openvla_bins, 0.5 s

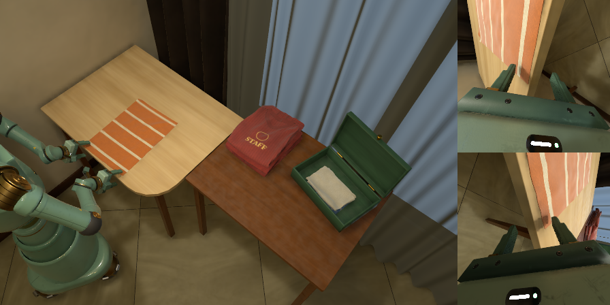R -556 126 1830, 48 -14 86, 44 -82 -38, 70. L -749 -18 1919, 49 -14 86, -43 82 38, 71. Base. Camera 1615, 2 -54 -84

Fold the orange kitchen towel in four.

136 123 138 128 128 128 163 129 130 133 128 128 128 165 128 128 128
